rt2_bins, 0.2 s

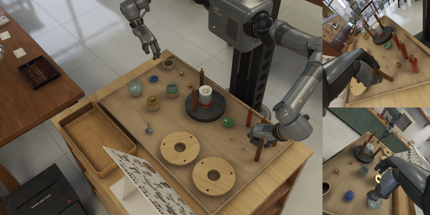R 520 -83 229, 0 -1 -100, -1 100 -1, 71, tips 16 3 123, 28 90 125, 6 90 124, -13 40 67. L 451 551 135, 0 0 -100, -25 97 0, 22, tips 17 -27 124, 25 -64 125, 6 -67 125, -13 -40 67. Base. Camera 1092 943 1173, -33 -57 -75, -81 58 -9

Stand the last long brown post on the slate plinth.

0 128 128 128 128 128 128 67 128 128 128 128 128 128 128 128 128 128 128 128 128 128 128 128 128 128 221 128 126 128 128 131 128 128 130 128 128 128 128 128 128 128
